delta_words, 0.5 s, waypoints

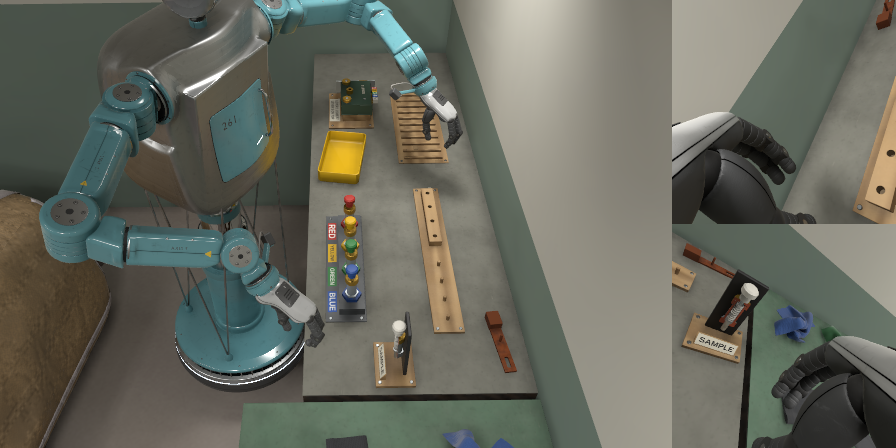R -81 972 676, 0 100 0, 87 0 -49, 40, tips 15 19 124, 24 74 125, 6 74 125. L 265 970 1291, 0 100 0, -86 0 51, 41, tips 15 -19 125, 23 -75 125, 6 -74 125. Base. Camera 1139, -1 71 71, 100 1 0

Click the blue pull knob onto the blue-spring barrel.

R right 0t500500500i500501500m500501500 L right 8 away 13 ccw 1 close 1t499500500i500500501m501500500 B500500500
